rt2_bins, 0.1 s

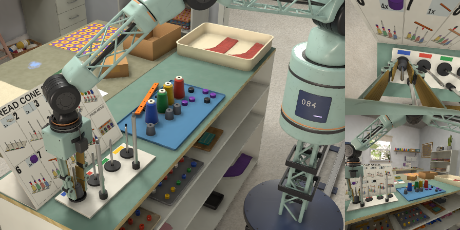R 918 -529 47, 0 0 -100, -100 4 0, 35. Base. Camera 1592 202 931, -73 -42 -54, -50 87 1

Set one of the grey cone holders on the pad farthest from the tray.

0 128 128 128 128 128 128 187 128 128 128
